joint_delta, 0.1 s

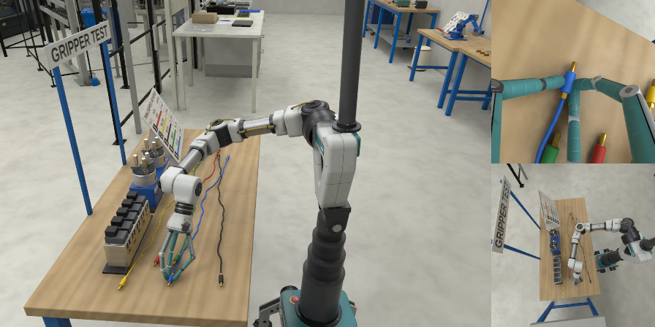R joints 77 22 -87 89 -106 49 -97, 568 185 11, 23 56 -80, 95 -30 6, 4, tips 0 -18 197, 4 1 200, -2 2 199. Torso joints 300. Base. Camera 386 1064 917, -6 -87 -49, -100 6 1

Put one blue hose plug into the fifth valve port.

R517501501516493512530572t500539482i447470459m550469460 B500500500
